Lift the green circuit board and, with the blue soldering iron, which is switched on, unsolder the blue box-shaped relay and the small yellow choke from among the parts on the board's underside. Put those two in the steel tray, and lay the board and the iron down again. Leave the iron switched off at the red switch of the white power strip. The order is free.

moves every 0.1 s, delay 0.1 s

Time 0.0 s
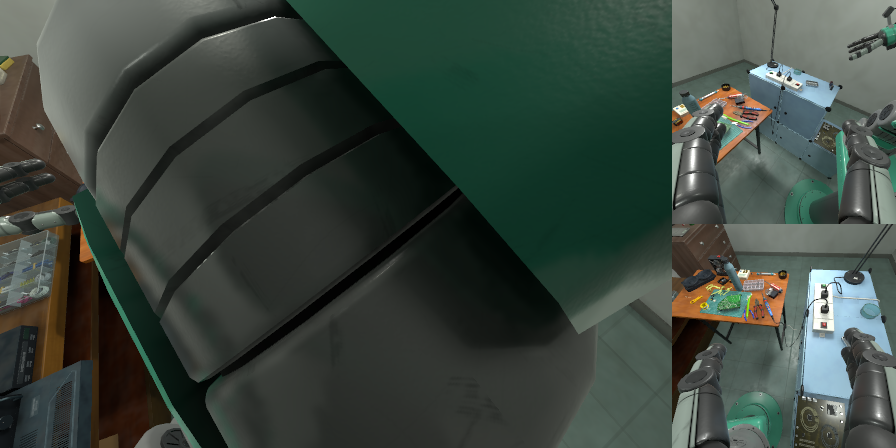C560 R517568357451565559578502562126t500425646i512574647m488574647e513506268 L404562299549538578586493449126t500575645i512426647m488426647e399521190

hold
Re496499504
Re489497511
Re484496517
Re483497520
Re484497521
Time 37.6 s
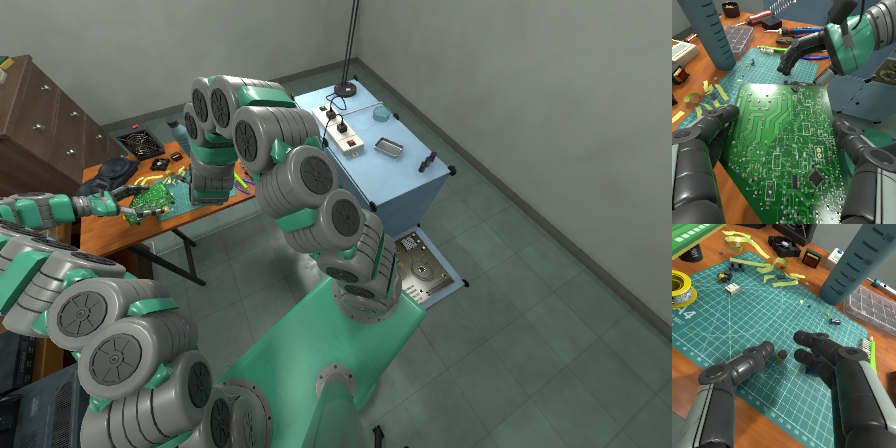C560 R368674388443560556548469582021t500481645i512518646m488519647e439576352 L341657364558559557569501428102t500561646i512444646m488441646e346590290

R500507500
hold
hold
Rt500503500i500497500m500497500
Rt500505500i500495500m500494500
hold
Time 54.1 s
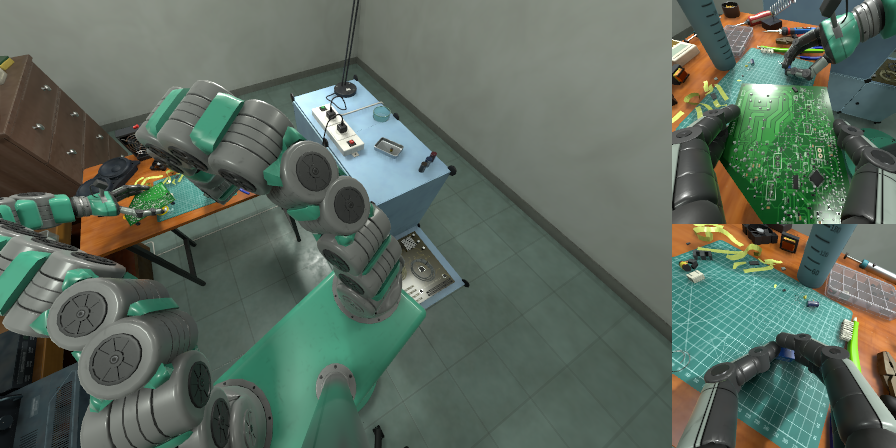C560 R378675396443560556553476581003t500488644i512500643m488516647e428574337 L341657364558558557569501428102t500562645i512445647m488442647e346590290

R502484500
R507477501
R516475504500501500500
R528476508499503500500
R539478512498505499500e528474508
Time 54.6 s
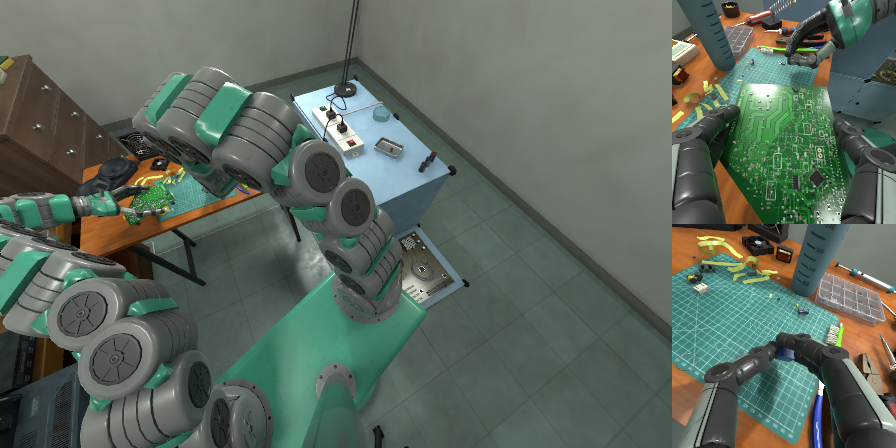C560 R383666397443560556554476581003t500487644i512500643m488516647e435563337 L341657364558558557569501428102t500562645i512445647m488442647e346590290

R545480514497506499500e532475511
R548480516497506499500e536474513
R550481516497506499500e538475514
R549480516497506499500e539475513
R549479516497507500500e541475511
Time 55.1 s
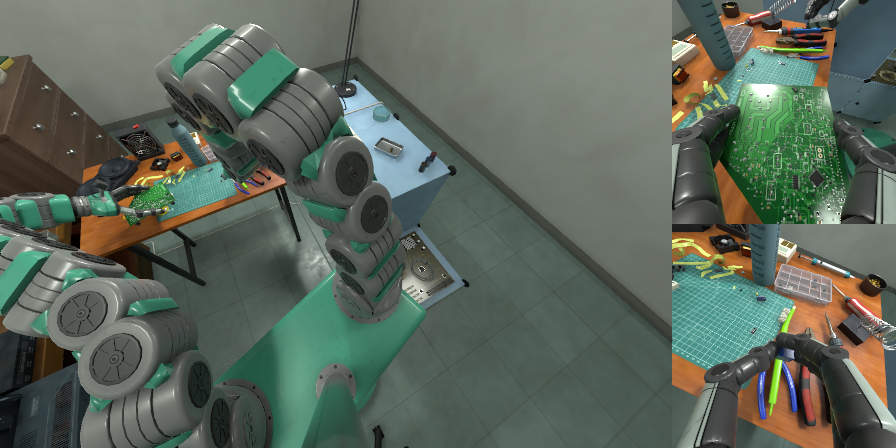C560 R407655404450564558561479576003t500487644i512500643m488516647e454550344 L341657364558558557569501428102t500562645i512445647m488442647e346590290

R549480516497507499500e542477511
R549480516497506499500e543477510 L503501504
R550481516497506499500 L509503511
R550480516497506499500 L516505520
R549478517497506499500 L521507527
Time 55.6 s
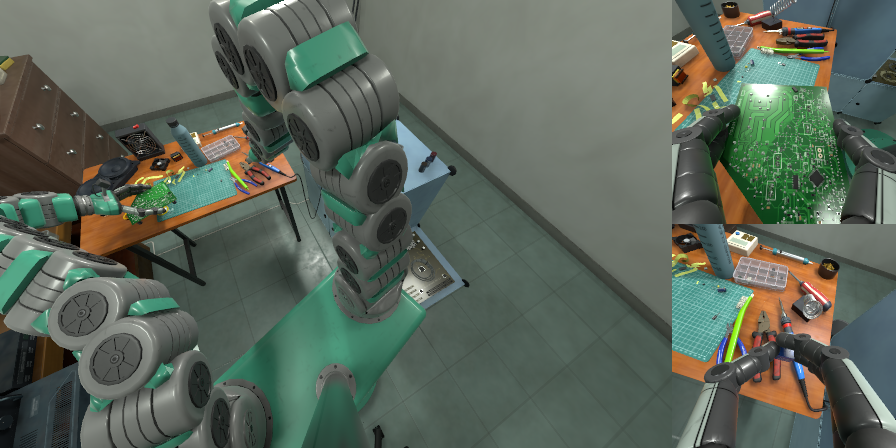C560 R433645412456567560569482570003t500487644i512500643m488516647e478539349 L343658367558558557569501428102t500562645i512445647m488442647e348590293

R549480516497507499500 L523508531
R550480516497507499500 L524508532
R549479516498506499500 L525508532500499501500
R550480516497506499500 L525508532
R549480516497506499500 L525508533
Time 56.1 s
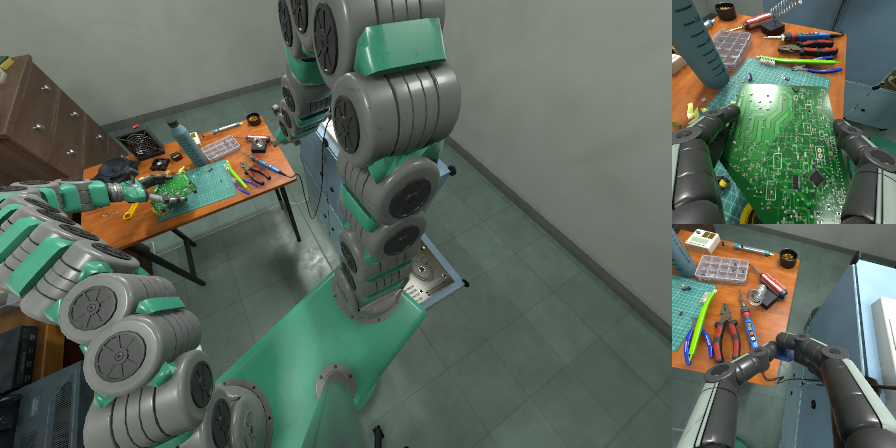C560 R459635419464570561576484563003t500487644i512500643m488516647e502529350 L356662383558559556569501428102t500562645i512445647m488442647e355592305

R549479516497506499500 L525508532
R549479516498506499500t500507498i500499500m500485494 L523509528
R549481514497506499500 L519511522
R550483513497507499500 L512515515
R551485512497507499500t500509497m500485494 L507518509
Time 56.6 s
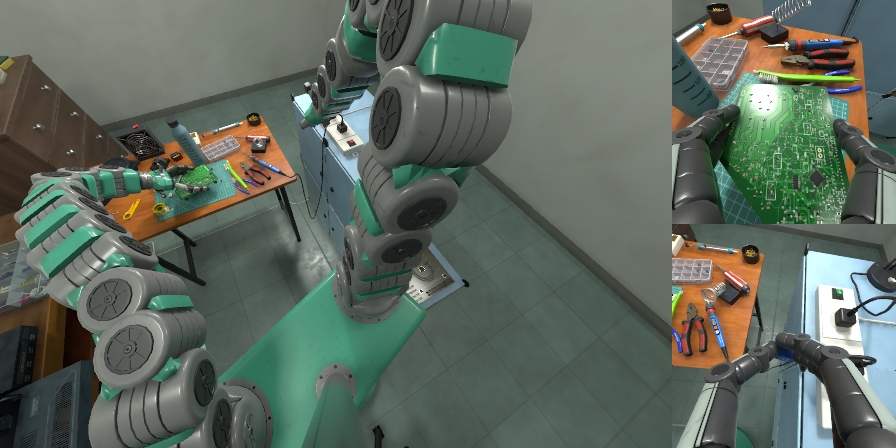C560 R484624427471574561582487555003t500487645i512499643m488515646e524524348 L367667398558559556569501428102t500562645i512445647m488442647e362598315

R552488510497507499500 L504517505
R553493507496507499500 L502512502
R554499503496509499500 L501506501
R554504500495510499500 L500502500
R553508497495510499500
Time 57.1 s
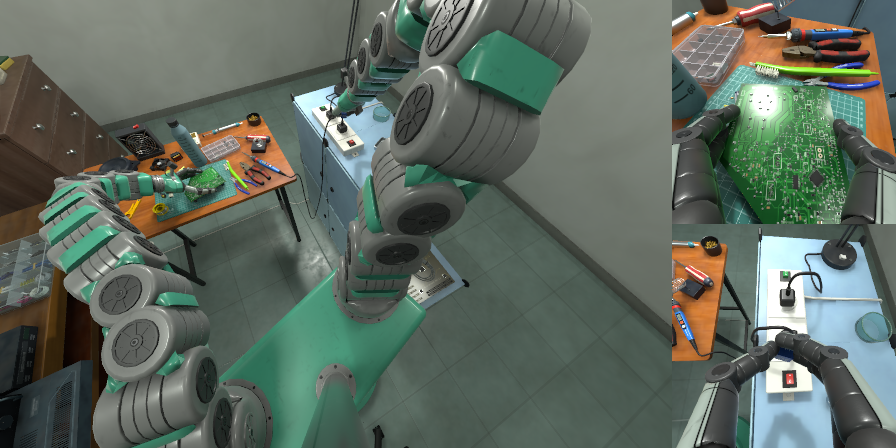C560 R513620431480578559589489544003t500487645i512499643m488515646e541522346 L369674400558559557570501428102t500562645i512445647m488442647e363602317

R552511494495510498500
R551514492495510498500
R551515492496510498500
R545517493496509499500
R535519495497507499500
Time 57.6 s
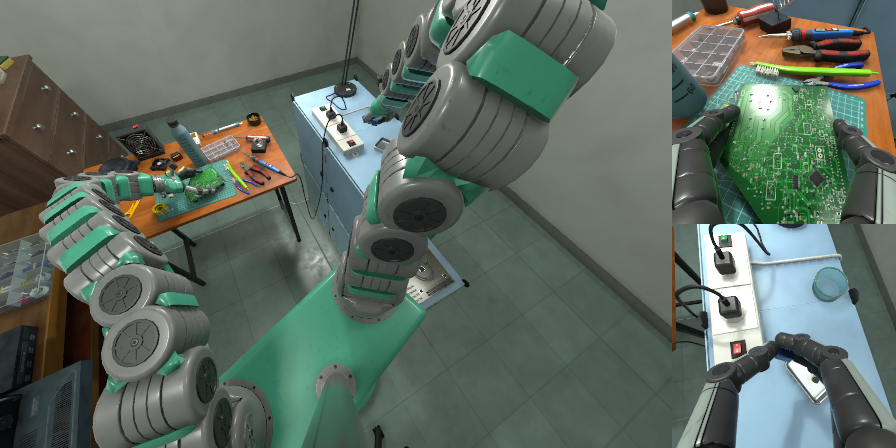C560 R540627427491583556595491529003t500487645i512499643m488515646e552524345 L369674399558559557570501428102t500562645i512445647m488442647e363602317

R522520497498505499500
R510517498
R502512499
R499506500
hold
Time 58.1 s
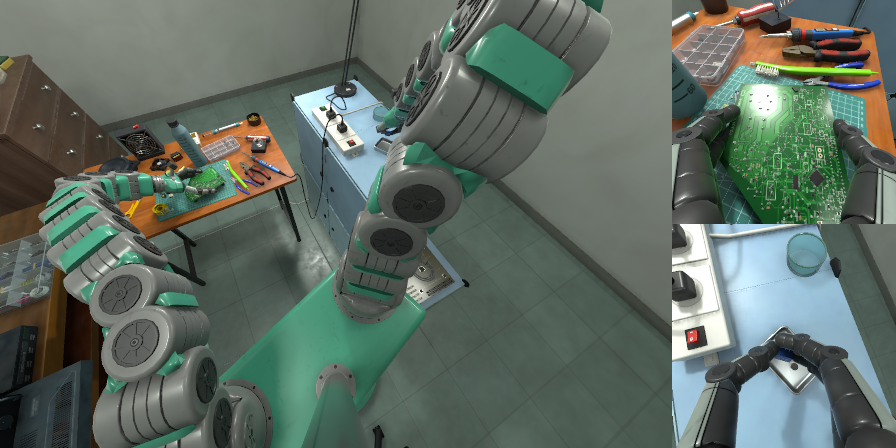C560 R548635426494584554597491524003t500487645i512499643m488515646e554528348 L369674400558559557570501428102t500562645i512445647m488442647e363602317

R499500500500500499500
hold
hold
hold
R501509500 Lt500482502i500509501m500516502
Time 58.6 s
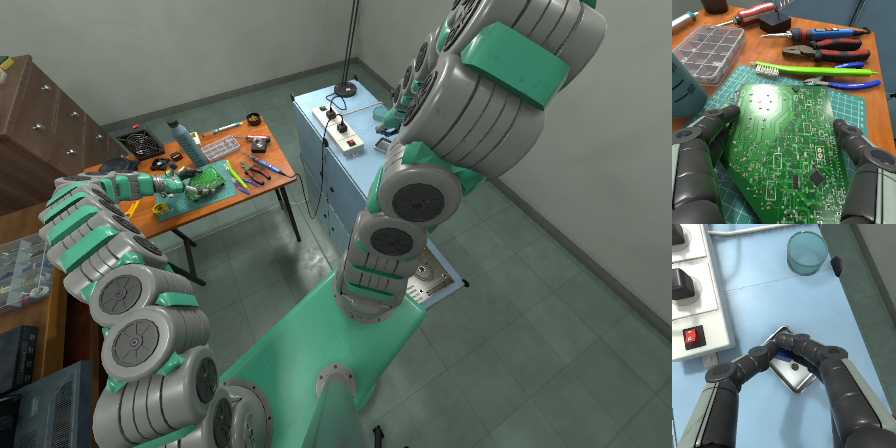C560 R548635426495584554597490524003t500487645i512499643m488515646e553528348 L369674400558559557570501428102t500562645i512445647m488442647e363602317

R502517500 Lt500499500i500499500m500500501
R502522500 Lt500501500m500499500
R502522500 Lt500501500i500498500m500500501
R501519499 Lt500501500i500497500m500500501
R501514500 Lt500502500i500496500m500500501
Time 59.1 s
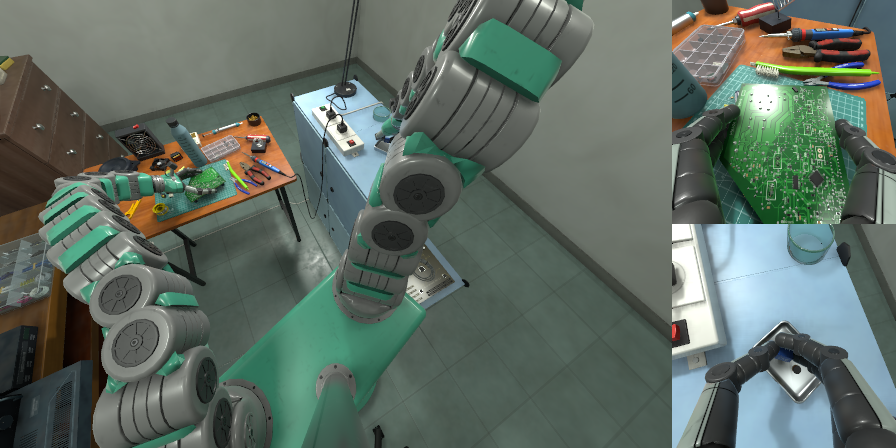C560 R549645426495584553596491525003t500487645i512499643m488515646e555534354 L368674400557559557570501428107t500565645i512444647m488438647e363602317

R501511500 Lt500506500i500487500m500493500
R500509500 Lt500511500i500480499m500487500
R500505500 Lt500507501m500487499
R500502500t500507498i500499500m500488496 Lt500504500i500492499m500495499
Rt500502499m500496499 Li500501500m500501500
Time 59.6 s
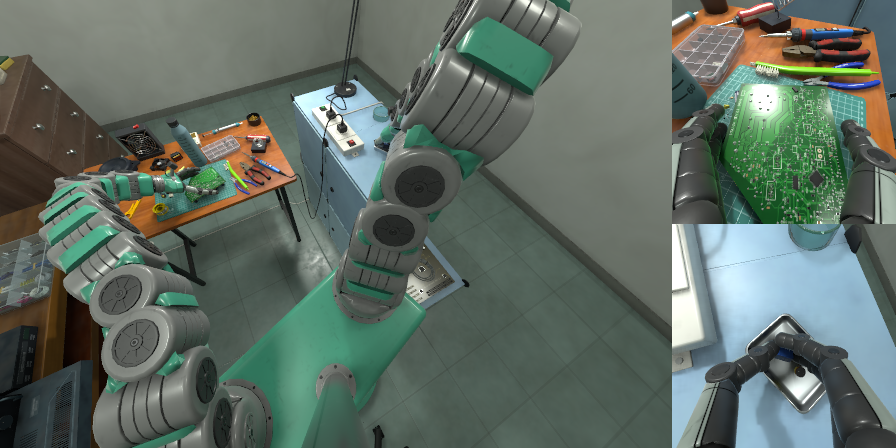C560 R549649426495584554597490524003t500487645i512499643m488515646e556536356 L369674399557559557570501428126t500575645i512424646m488424646e363602317

Rt500499500i500501500m500501500
Ri500502500m500502500
Rt500499500i500503500m500502500
Rt500498500i500504501m500502500
Rt500494499i500509501m500505499
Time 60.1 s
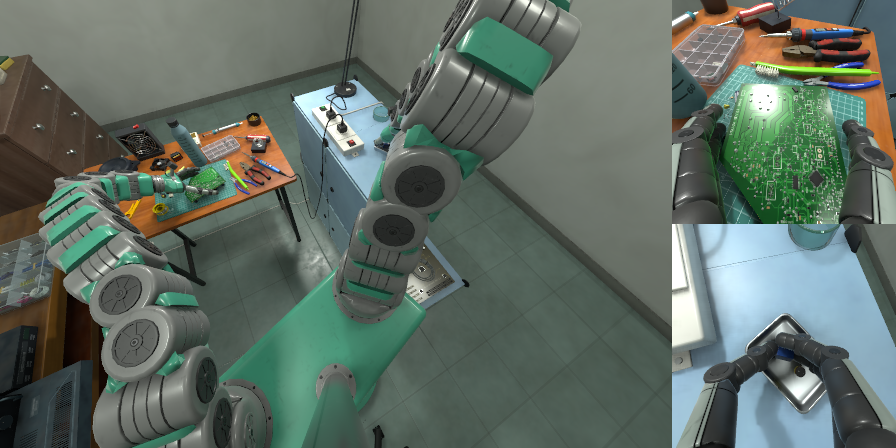C560 R549649426495584554597490524007t500484646i512500643m488518647e556536356 L369674399557559557570501428126t500575645i512426646m488426647e363602317

Rt500493500i500517503m500507500
Rt500495500i500516503m500505500
Ri500513502m500501500
Ri500507501m500498500
hold
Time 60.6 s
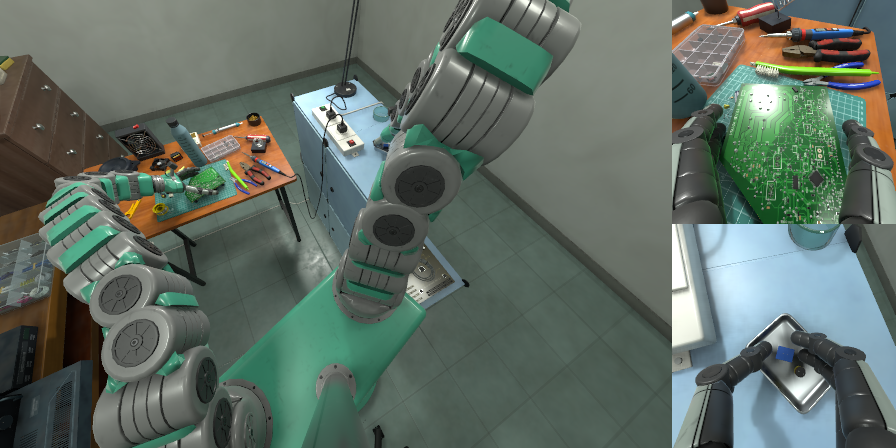C560 R549649426495584554597490524025t500478646i512518646m488523646e556536356 L369674399557559557570501428126t500575645i512426646m488426647e363602317

hold
R500488500i500501500 L499491499
R500476499 L497481497
R498467498 L496473492
R494464498i500501500 L496472486
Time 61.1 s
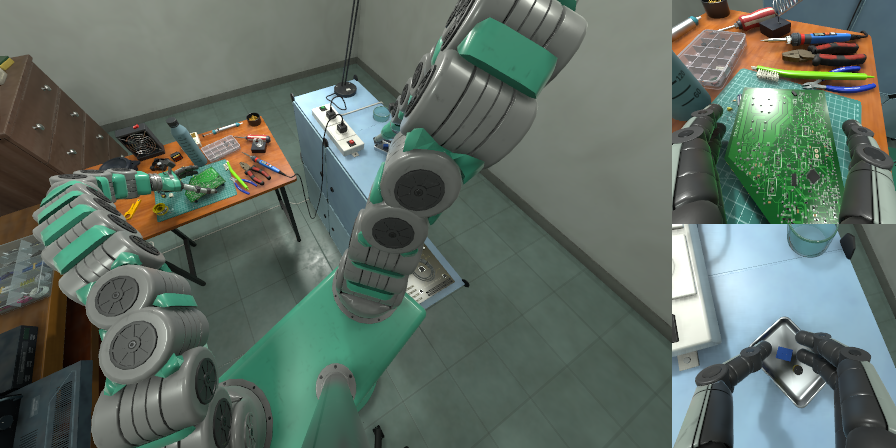C560 R549643426495584554597490524026t500478646i512520646m488521646e554531351 L368669399557559557570501428126t500575645i512426646m488426647e362596314

R480469497499501502500 L497471477
R464479497499502504500e476485491 L496469470
R452488498499503504500e467490498 L497473469
R447495498499503504500e461493502 L497477474
R450500498499502504500e462496504 L497485481
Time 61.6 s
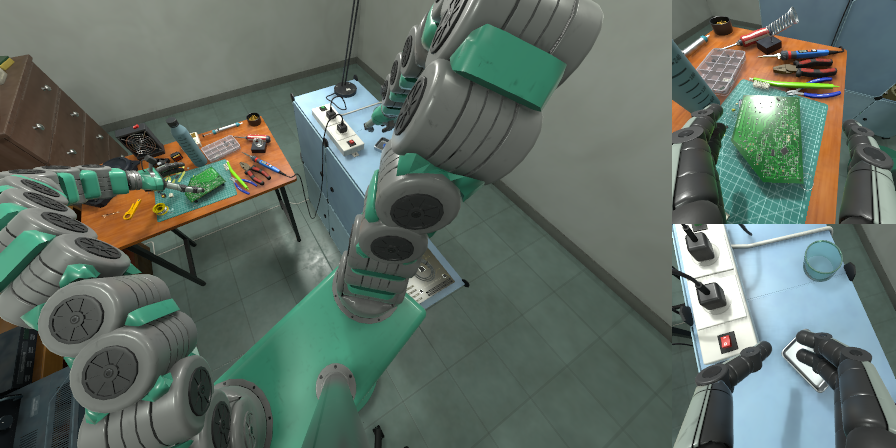C560 R532631425493584553598495521026t500478646i512521646m488521646e539523347 L366654386557559558570502429126t500575645i512426646m488426647e359579301

R458501499499502504500 L498489487
R469500500500502503500
R480499500500501502500 L499499498
R490500500
hold
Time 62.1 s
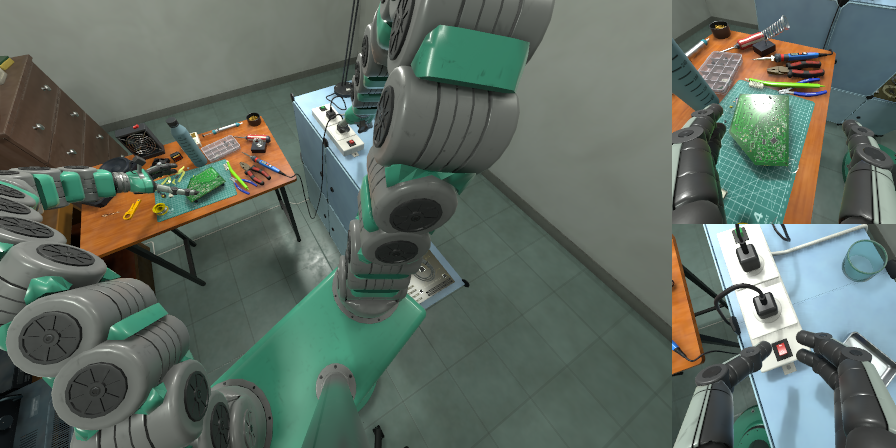C560 R515631424491585553598499518026t500478646i512521646m488521646e527522348 L366650381557559557570501428126t500575645i512426646m488426647e358576298

hold
hold
hold
R495507500
R491514500
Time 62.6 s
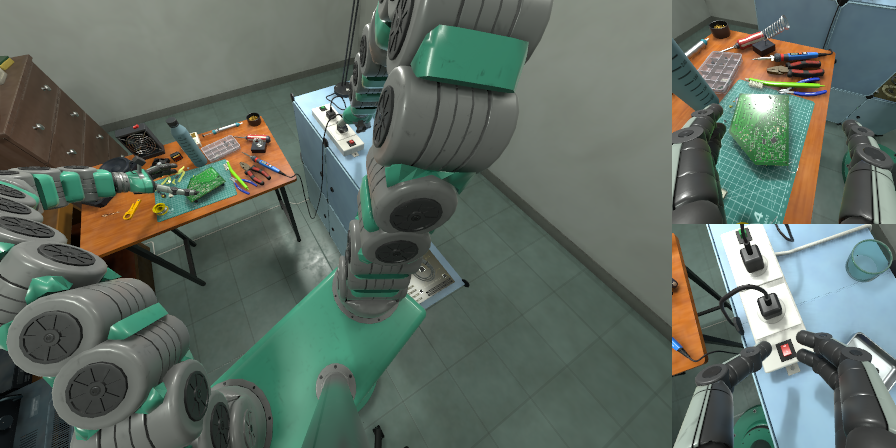C560 R515631424491584553598500518026t500478646i512521646m488521646e527523349 L366650381558559557570501428126t500575645i512426646m488426647e358576298

R489517499
R491515499
R495512499
R498509500
R499507500
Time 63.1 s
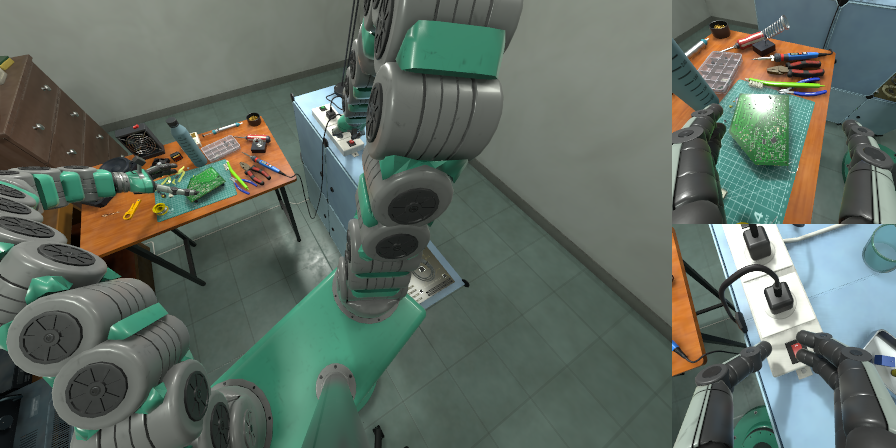C560 R511639424491585553598500518026t500478646i512521646m488521646e523527353 L366650381557559557570501428126t500575645i512426646m488426647e358576298

R499507500
hold
hold
Rm500501501
hold
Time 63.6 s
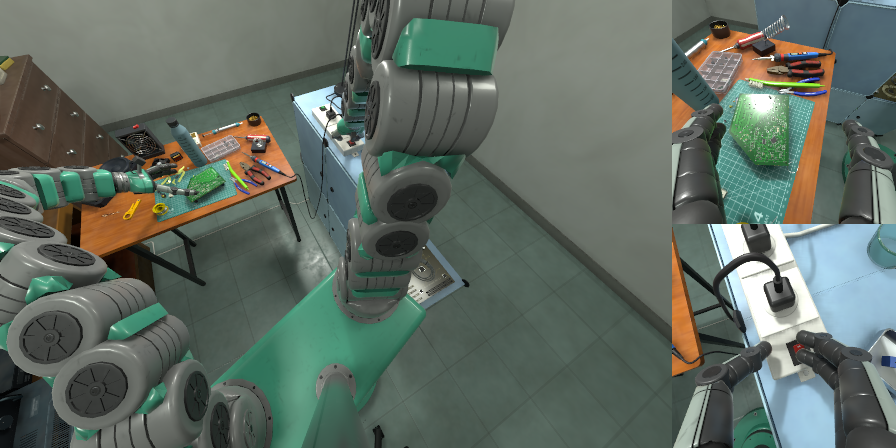C560 R510641424491584553598500518026t500478646i512521646m488521646e523528354 L366650381557559557570501428126t500575645i512426646m488426647e358576298

hold
R501492499
R502482498t500497500i500503500m500503500
R508473494t500492500i500508500m500508500
R514469489t500487500i500513500m500512500
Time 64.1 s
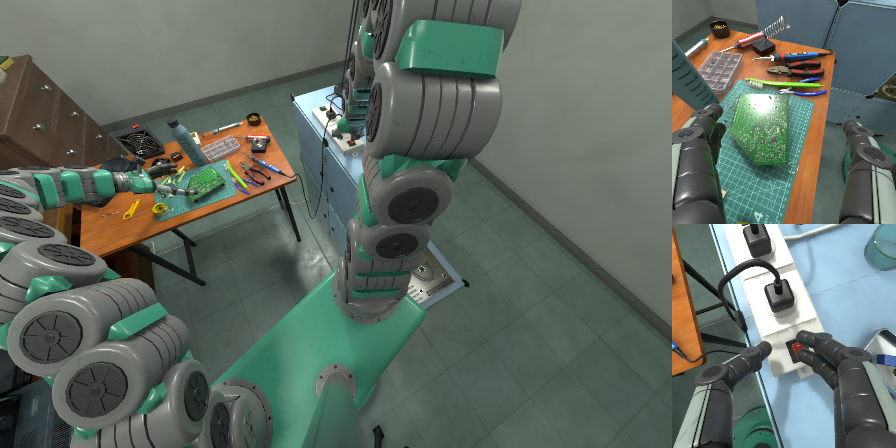C560 R511636423491584553598500518029t500476646i512522646m488523647e524524349 L366650381558559557570501428126t500575645i512426646m488426647e358576298

R517471487
R515475488
R512481491
R508489493
R504495497
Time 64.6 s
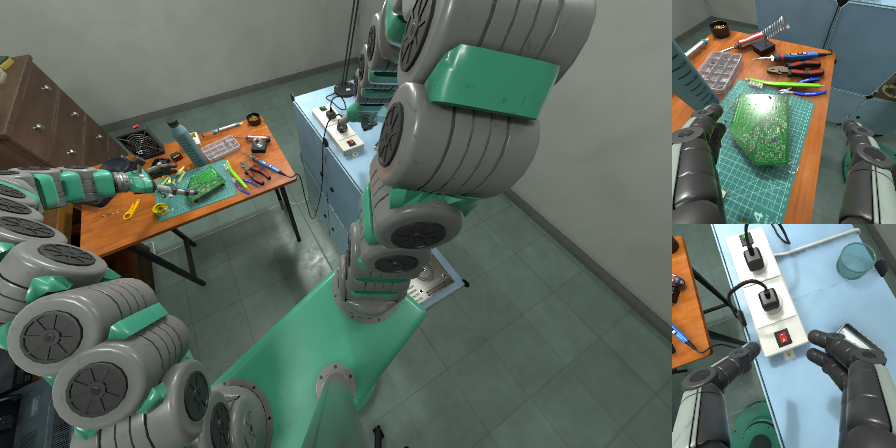C560 R518623417491584553598500518052t500465646i512534646m488534647e531517337 L366650381558559557570501428126t500575645i512426646m488426647e358576298

hold
hold
hold
R500499500
hold
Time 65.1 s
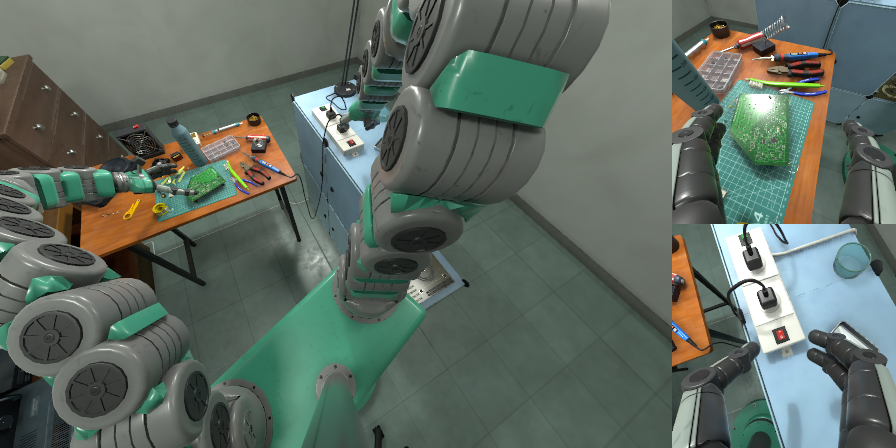C560 R519622417491584553598500518052t500465646i512534646m488534647e531517337 L366650381557559557570501428126t500575645i512426646m488426647e358576298

hold
hold
hold
hold
hold
